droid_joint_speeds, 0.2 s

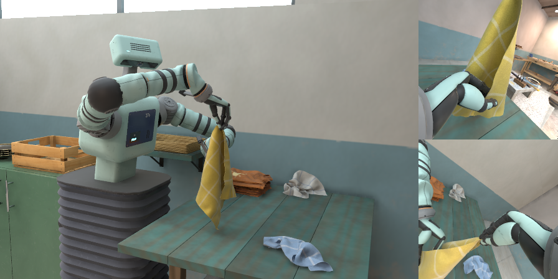R joints 100 71 -63 120 106 -68 54, 463 -78 1161, 12 12 -98, 71 69 18, 0, tips 12 35 105, 18 39 104, 3 38 105. L joints 61 48 -68 123 33 -36 127, 408 -63 973, -20 -85 -49, -97 24 -1, 0, tips 13 -32 105, 18 -44 106, 4 -44 105. Torso joints 245. Base. Camera 919 -1264 1324, -38 91 -16, 92 39 3

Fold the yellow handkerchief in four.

[0.00, 0.00, 0.00, 0.00, 0.00, 0.00, 0.00, 1.00, 0.000, 0.000, 0.000, 0.000, 0.000, 0.000, 0.000, 0.000, 0.000, 0.00, 0.00, 0.00, 0.00, 0.00, 0.00, 0.00, 0.99, 0.000, -0.013, 0.001, 0.001, 0.013, -0.005, 0.000, 0.013, 0.001, 0.000, 0.000, 0.000, 0.00]
